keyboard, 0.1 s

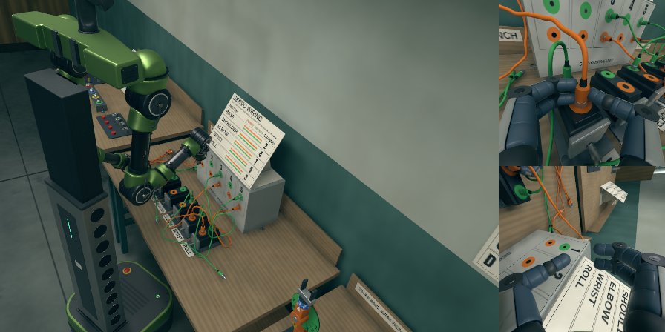R -150 1040 1526, -26 46 85, -26 -88 40, 30, tips 0 -24 129, 12 23 130, -12 23 131. L -291 1262 1554, 99 14 5, 6 -2 -100, 11, tips 0 14 127, 12 -14 130, -12 -14 130. Base. Camera 1359, 7 59 81, 99 -11 0

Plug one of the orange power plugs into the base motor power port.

L> x11
